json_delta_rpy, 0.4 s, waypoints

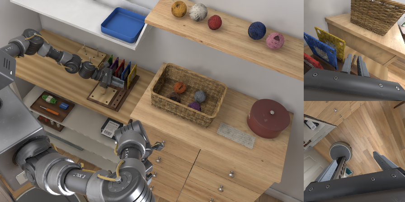R 328 -413 338, 0 0 -100, 0 -100 0, 110. L 700 108 98, 64 -64 -44, -71 -71 -1, 18. Base. Camera -32 -734 1415, 47 39 -79, 72 -68 9

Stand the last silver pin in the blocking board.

{"right": {"position": {"x": -0.2, "y": 0.1, "z": 0.1}}, "left": {"position": {"x": 8.1, "y": -8.2, "z": -6.4}, "rotation": {"roll": -0.2, "pitch": 0.2, "yaw": -0.1}, "grip": 0.00}}
